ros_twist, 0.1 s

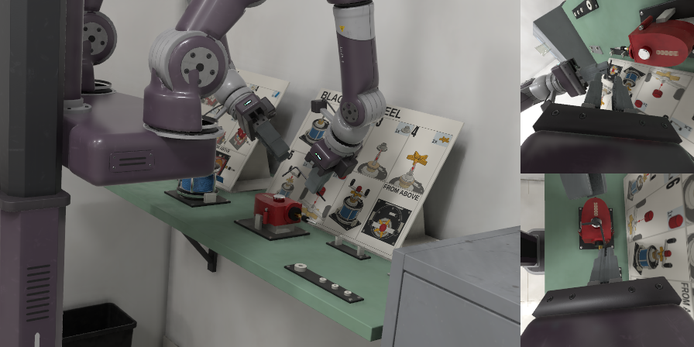R 408 -128 122, 11 60 -80, 97 11 21, 2. L 383 -46 169, 21 -79 -58, 58 58 -58, 22. Base. Camera -615 -1272 511, 59 77 -24, 80 -59 8

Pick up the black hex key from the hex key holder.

right_twist: {linear: {x: 0.000, y: 0.000, z: 0.000}, angular: {x: 0.00, y: 0.00, z: 0.00}}
right_gripper: {position: 0.000}
left_twist: {linear: {x: 0.017, y: -0.024, z: -0.014}, angular: {x: 0.00, y: 0.00, z: 0.00}}
left_gripper: {position: 0.022}
cmd_vel: {linear: {x: 0.000, y: 0.000}, angular: {z: 0.00}}
